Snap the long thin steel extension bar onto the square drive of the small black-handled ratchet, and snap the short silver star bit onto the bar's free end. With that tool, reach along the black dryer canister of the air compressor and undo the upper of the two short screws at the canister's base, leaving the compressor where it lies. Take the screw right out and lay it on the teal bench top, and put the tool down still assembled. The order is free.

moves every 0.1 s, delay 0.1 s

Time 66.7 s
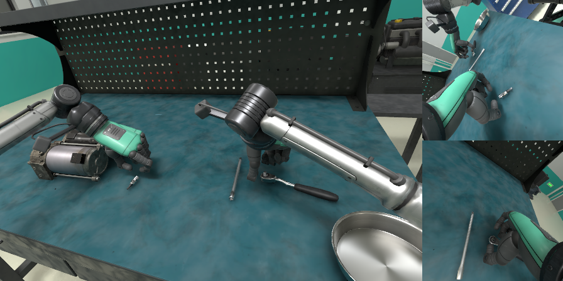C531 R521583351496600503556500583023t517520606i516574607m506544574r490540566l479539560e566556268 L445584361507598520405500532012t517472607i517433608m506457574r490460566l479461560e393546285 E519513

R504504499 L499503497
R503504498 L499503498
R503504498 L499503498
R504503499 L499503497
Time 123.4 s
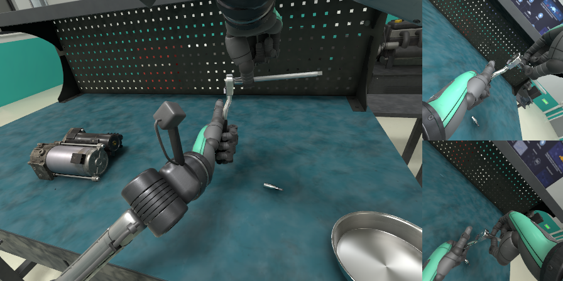C531 R513530345510598519521480596000t513537605i519552608m507545562r490543556l478542551e569521268 L514553340592516536537499407000t562399573i523459558m506461552r488463549l472457562e413592273 E519513

R480499496500505499500e481490502 L513505497500504516500
R481499496500505499500e482490501 L513505497500504516500
Re486493501
hold
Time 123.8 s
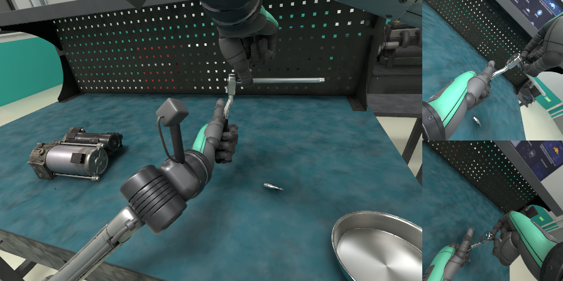C531 R512530345512598517530480593000t505538605i519553609m507545562r490543556l478542551e565519268 L514553340591520535536501407000t562399572i523459558m506461552r488463549l472457562e413591274 E519513

hold
R490498496 L514503498499502508500
R496498496501496499500 L514502498498500502500
R502498495500496499500 L512500499498499499500
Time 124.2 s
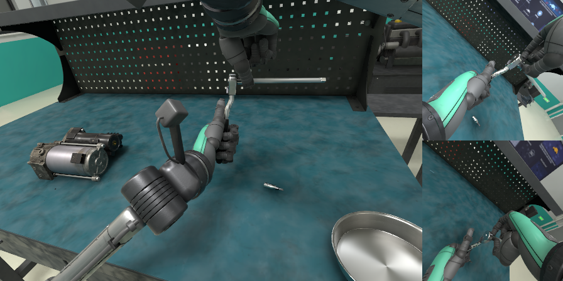C531 R513530345512598517530480593000t506538605i519553609m507545562r490543556l478542551e565519268 L515553340592517535536499407000t562400573i523459558m506461552r488463548l472457561e413592273 E519513

R507498495500496500500 L510499500498499497500e512504504
R509498496 L507498501498498495500e510504502
R510498497500498499500 L504498501497498494500e510505499
R509498497500498499500t508516489 L501497501498498495500r500498499
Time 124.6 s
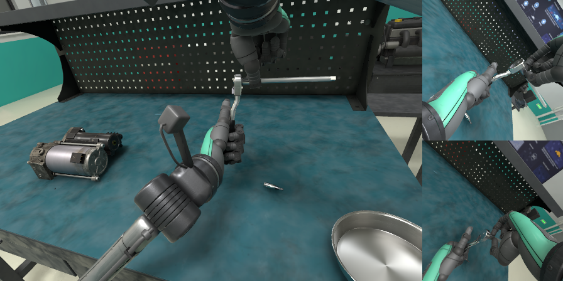C531 R517530344512598518525480595000t513536606i519553609m507545562r490543556l478542551e571520267 L517551340592505538539490408000t564404579i523460558m506461551r488462547l471456558e420597271 E519513

R508500498 L499497501498499496500
R507500499500499500500 L499498501498499496500t499500500l500500498
R505500499500499500500 L499498501499499496500t495498500
R504499499 Lt494497499
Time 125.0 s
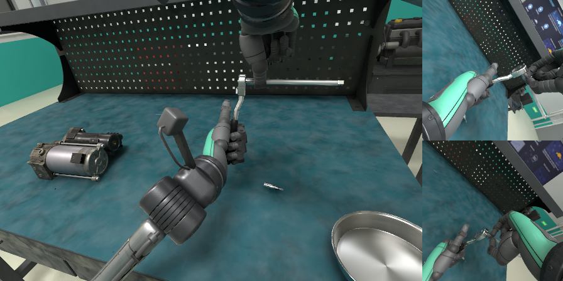C531 R519530343511598518524480595000t516535606i519553609m507545562r490543556l478542551e573520266 L518550340592500540540487409000t564404579i522461559m506461551r488462547l471456557e422598270 E519513

Rt502517488 Lt493497499l499500499
hold
Lt496499499l500500499
R501500499t500514491i503485489 Ll500500499
R499500499t500505497i501494497 L498500501499500501500t498499500
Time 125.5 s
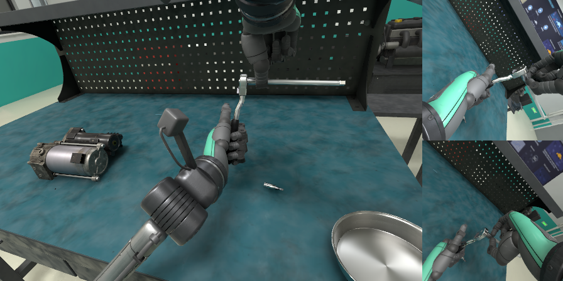C531 R519530343511598518523479595000t516535606i519553609m507545562r490543556l478542551e574521266 L518550340592500540540488409000t556401578i522461559m506461551r488462547l471456556e422599269 E519513

R498500499t500499500i500501500 L498501500499501502500l500500499
R498499499t500498500 L498500500
Rt500497500i500502500
Rt500497500i499503500 Ll500500498
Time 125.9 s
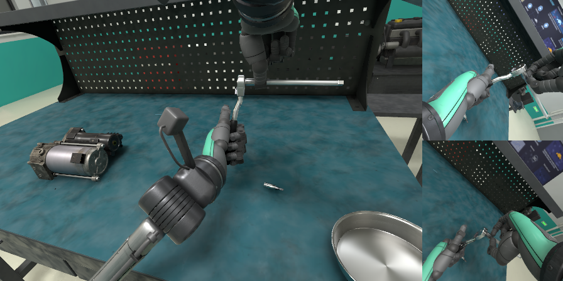C531 R519530343512598518524479595000t515535606i519554610m507545562r490543556l478542551e573521266 L517551340592502539539488409000t554400578i522460558m506461551r488462547l471456555e421598270 E519513

Rt501495500i499507499m500499502r500499501l500499501
R499497499t501491500i499514498m500499505r500499502l500500503
R499493499t501490500i499514498m500499506r500498506l500499504 Lt499500500
R500487497t501494500i499509499m500500506r500499504l501498506e500491497
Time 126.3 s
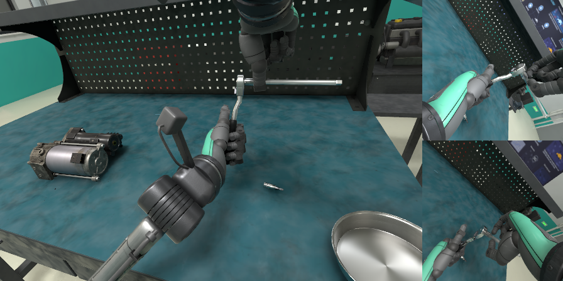C531 R518529343511598518523479595012t516527606i518564608m507544566r490542557l478542553e573520266 L517551341592502539539487409000t554400578i522460559m506461551r488462547l471457554e421598270 E519513

R503484496t500499501i499503500m500500506r500497504 L499499499
R511485495m500500505r500498503l500499502 L495499501501500500500
R519490493t500501500i500499500m500499504r500499503l500500502 L489499503502500500500
R527495493 L479498506503500500500
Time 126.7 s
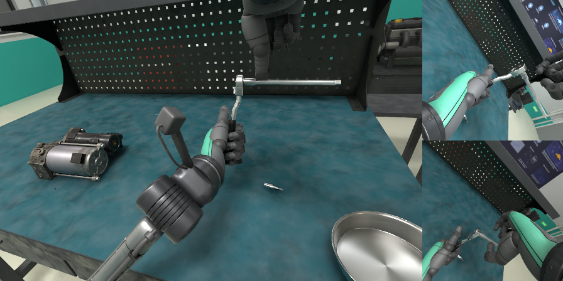C531 R522523341511598518523479595018t516524607i517570608m507544573r490539563l478539557e576517264 L516551341592501539539488409000t553400578i522460559m506461551r488462547l471457554e419597269 E519513

R532499493 L470497508504500500500t501500500e470490491
R532503493r500501501 L464498510504500499500e465487488
R527508494499501501500t500502500i500497500r500501502l501499501 L462498511505499499500e465486485
R515520497497504502500i500499500 L461498511505499499500
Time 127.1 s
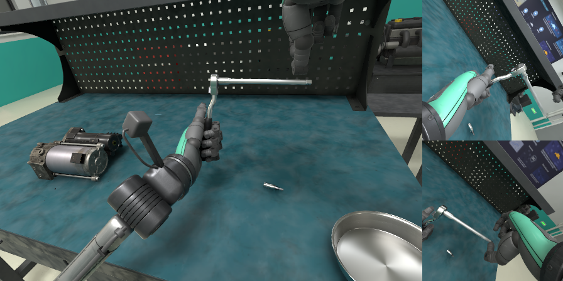C531 R535524338511598518524479595017t517524606i517569608m507543574r490540565l478540559e586521260 L502550345592498539539493408000t554400578i522460559m506461551r488462547l471457554e405592264 E519513

R504533500495506503500t501505499i501495498m500500499r500501500l501500500 L461497511505500499500
R494543503494508504500t500501500i500498500m500501500r500500501e496515506 L460498512505500499500
R488549505494509504500t500502499i500497499r499500500e492517508 L461497512505500499500
R485552505493509505500t501509497i502491497m500500498r500500498l500500498e488520510 L461497511505500499500
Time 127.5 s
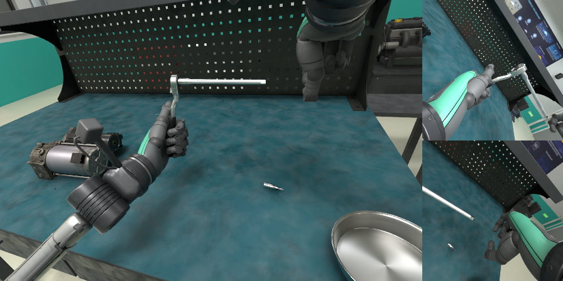C531 R535539339507599510534488593012t517528606i517566607m507544574r490540566l479539559e586528262 L485549350592494539539500408000t554400578i522460558m506461551r488462547l471457554e393586256 E519513

R485552505493509505500t501501500i500500501m500500501r499500500l500499500e488522509 L461498511505499499500
R487548504495508504500t501505499i501495499m500500499r500500499l500500499 L463498511505499499500
R488545504497506503500t500496502i499505502m500500502r500500501l500500501 L467498509504500500500
R489540503498503502500i499503501 L475498507503500500500
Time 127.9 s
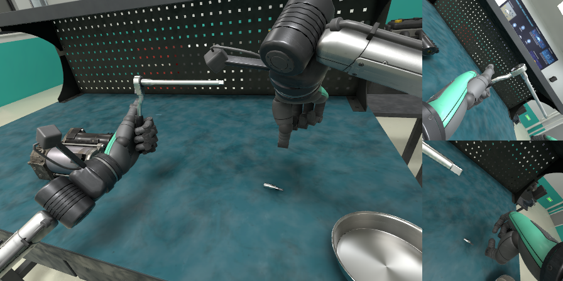C531 R530559340502600502545497589006t518531605i518562607m507544574r490540565l479539559e582535265 L471549355592491539539505408000t554400578i522460558m506461551r488462547l471457554e387582250 E519513

R491536502r500500501 L483498505502499499500
R492533502 L492498502
R493530502e496511501 L498499500
R495523501e498507501
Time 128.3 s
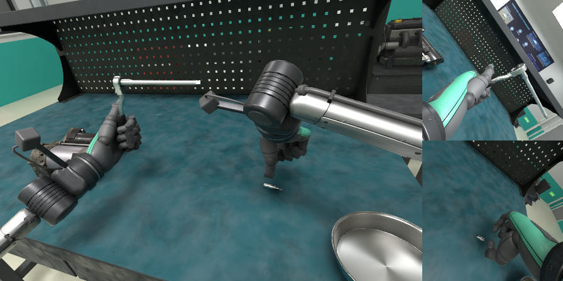C531 R525576342500600500547500588010t518529606i517565608m507544575r490540566l479539559e579543266 L463548357591489539540508409000t554400578i522460558m506461551r488462547l471457554e385579248 E519513

R497517500
R499511500
R500505500
R501502499
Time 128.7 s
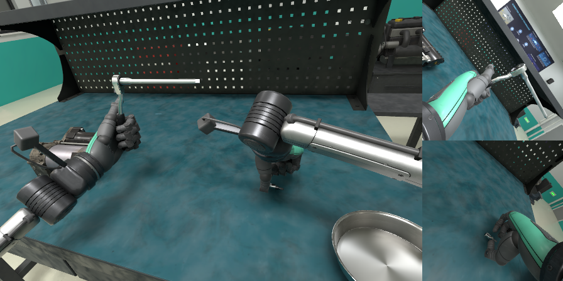C531 R524584342501600500547500588010t518529606i517565608m507544575r490540566l479539559e579546266 L463548357591489539540508409000t554400578i522460558m506461551r488462547l471457554e385579248 E519513

hold
R500500500
hold
hold
hold
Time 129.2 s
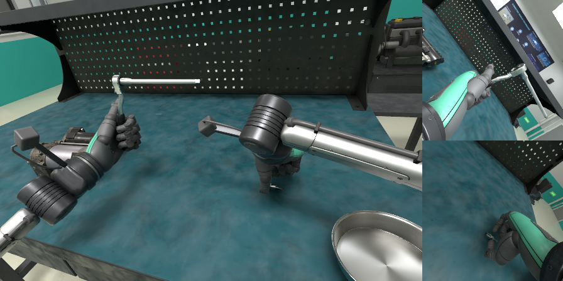C531 R524585342501600500547500588010t518529606i517565608m507544575r490540566l479539559e579546266 L463548357591489539540508409000t554400578i522460558m506461551r488462547l471457554e385579248 E519513

R501500500
R503501500
R504503500
R504504501
R504504501
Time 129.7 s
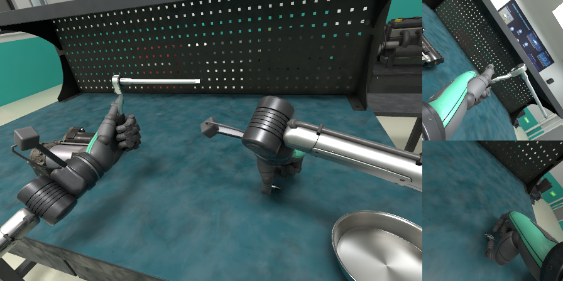C531 R525586342501600500547500588010t518529606i517565608m507544575r490540566l479539559e579547265 L463548357591489539540508409000t554400578i522460558m506461551r488462547l471457554e385579248 E519513

R504503501
R504503500
R504503500
R503503501
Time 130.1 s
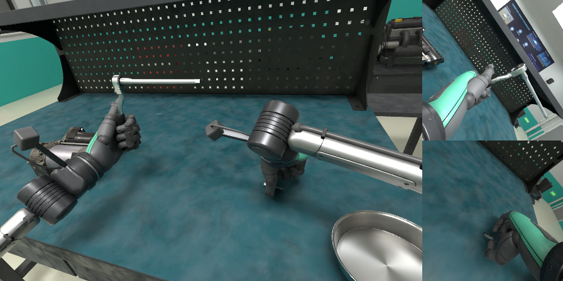C531 R527588343501600500547500588010t518529606i517565608m507544575r490540566l479539559e580548265 L463548357591489539540508409000t554400578i522460558m506461551r488462547l471457554e385579248 E519513

R504503501
R504503501
R503504500
R502505500
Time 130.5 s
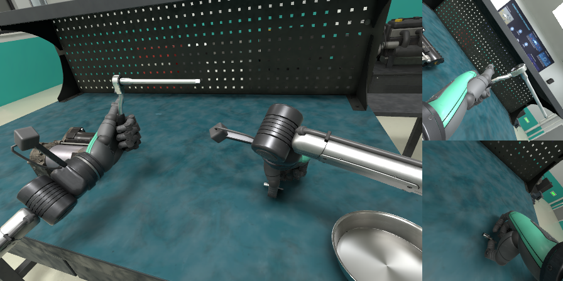C531 R528589343501600500547500588010t517529606i517565608m507544575r490540566l479539559e581549264 L463548357591489539540508409000t554400578i522460558m506461551r488462547l471457554e385579248 E519513

R501505500
R500505500
R500506499
R500499499
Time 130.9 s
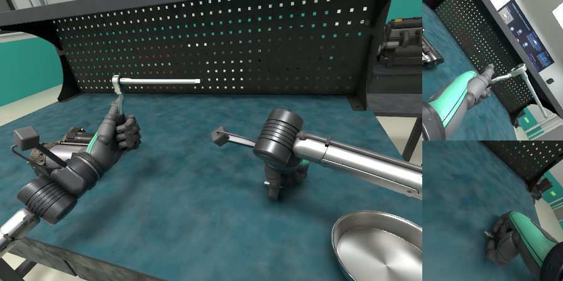C531 R529591344501600501547499588010t517529606i518565607m507544575r490540566l479539559e581550264 L463548357591489539540508409000t554400578i522460558m506461551r488462547l471457554e385579248 E519513

hold
hold
hold
hold
hold
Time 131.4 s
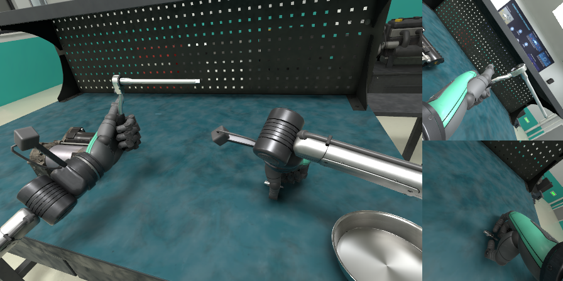C531 R529591343501600500547500588010t518529606i517565608m507544575r490540566l479539559e581550264 L463548357591489539540508409000t554400578i522460558m506461551r488462547l471457554e385579248 E519513

R499500500i500500501
R498500499500501500500
R498500499t500504500i500496500
Rt500505500i501495500
Ri501495500
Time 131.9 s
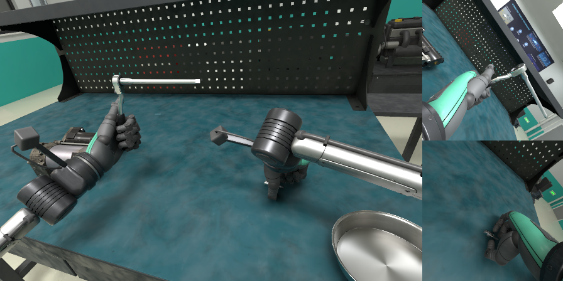C531 R528590343501600500547500588010t518529606i517565608m507544575r490540566l479539559e581550264 L463548357591489539540508409000t554400578i522460558m506461551r488462547l471457554e385579248 E519513

Ri501495500
Ri500495500
Rt500501500i500495500
Rt500499499i500499499
